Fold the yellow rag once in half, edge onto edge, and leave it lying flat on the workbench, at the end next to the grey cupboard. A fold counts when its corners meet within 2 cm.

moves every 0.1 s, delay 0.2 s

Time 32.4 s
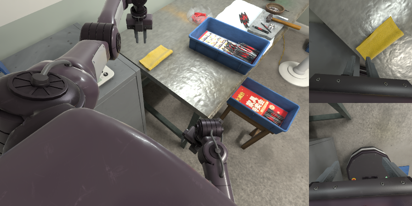C558 R542677299500600500572500431110e544623208 L483637421500600500600500498026e464575342

hold
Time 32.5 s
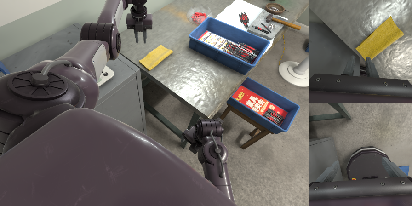C558 R542677299500600500572500431110e544623208 L483637421500600500600500498026e464575342

done
